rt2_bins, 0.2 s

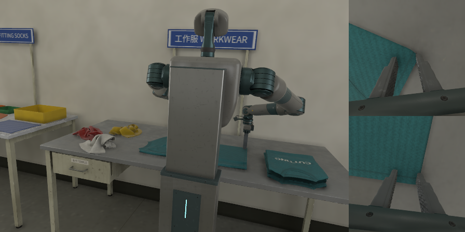R 649 -208 822, 0 0 -100, 100 2 0, 40. L 779 302 822, 0 0 -100, 100 2 0, 39. Base. Camera -1032 -194 1375, 93 29 -22, 30 -95 5

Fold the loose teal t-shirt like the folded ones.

0 129 128 124 128 128 128 175 129 128 124 128 128 128 178 128 128 128
